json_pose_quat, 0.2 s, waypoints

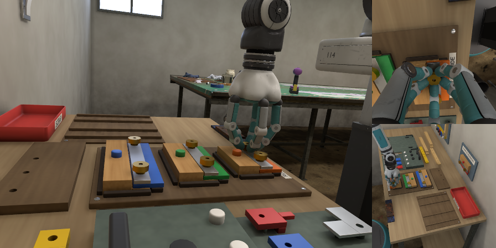R 409 48 38, 0 0 -100, -53 85 0, 20, tips 0 -18 146, 16 -6 146, 10 14 146, -10 15 146, -17 -5 146. Base. Camera 672 543 195, -24 -94 -23, -97 23 8
{"arm": {"position": [0.409, 0.048, 0.038], "rotation": [0.001, -0.275, 0.961, 0.002], "gripper": 0.020, "thumb": [0.000, -0.018, 0.146], "index": [0.016, -0.006, 0.146], "middle": [0.010, 0.014, 0.146], "ring": [-0.010, 0.015, 0.146], "little": [-0.017, -0.005, 0.146]}, "base": [0.000, 0.000, 0.000]}

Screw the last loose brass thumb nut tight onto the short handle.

{"arm": {"position": [0.410, 0.048, 0.038], "rotation": [0.001, -0.057, 0.998, 0.002], "gripper": 0.004, "thumb": [0.000, -0.005, 0.140], "index": [0.000, 0.000, 0.136], "middle": [0.001, 0.000, 0.136], "ring": [-0.001, 0.001, 0.136], "little": [-0.001, -0.001, 0.136]}}
